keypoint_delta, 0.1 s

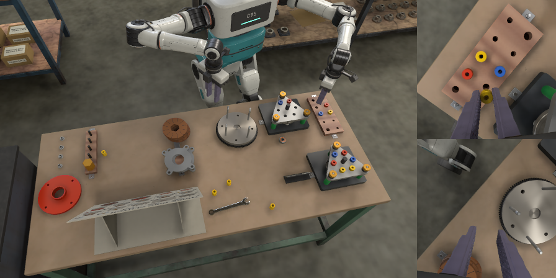R 20 994 860, 0 100 0, 70 0 -71, 37. L 530 1081 915, 0 100 -1, -53 -1 -85, 21. Base. Camera 1157, 0 84 54, 100 0 0

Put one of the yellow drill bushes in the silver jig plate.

R500500500500500500500500500 L492448494510501520489501486 B500500500
